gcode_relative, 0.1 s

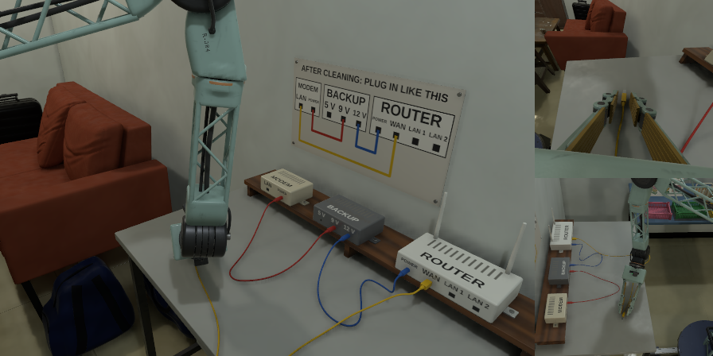R 659 -34 28, 30 75 -59, 93 -37 0, 30. Base. Camera 246 -870 672, 57 70 -44, 78 -63 1

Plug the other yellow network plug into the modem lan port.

G91 G1 X0.0 Y0.0 Z0.0 A0.0 B0.0 C0.0 S0.0
